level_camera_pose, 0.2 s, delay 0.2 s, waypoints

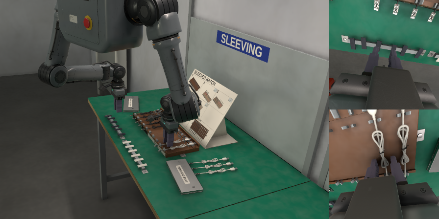R 48 773 1335, 0 100 0, 41 0 -91, 30. L -218 713 1564, 0 100 0, 42 0 -91, 26. Base. Camera 809, 2 41 91, 100 -4 0
R512693584500600500541500409030 L446678641500600500542500409026 B500500500

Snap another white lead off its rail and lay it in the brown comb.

R512688584501600501540500408030 L445678641
